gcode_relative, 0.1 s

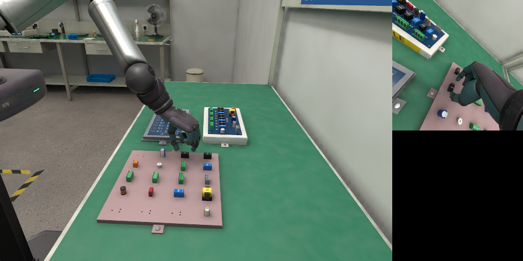R 584 67 37, 0 0 -100, 100 0 0, 21, tips 15 22 124, 15 72 125, 7 44 74, -10 40 66, -22 39 59. Base. Camera 646 -589 422, -4 89 -45, 100 6 2

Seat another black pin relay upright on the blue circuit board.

G91 G1 X0.0 Y0.0 Z0.0 A0.0 B0.0 C0.0 S21.0
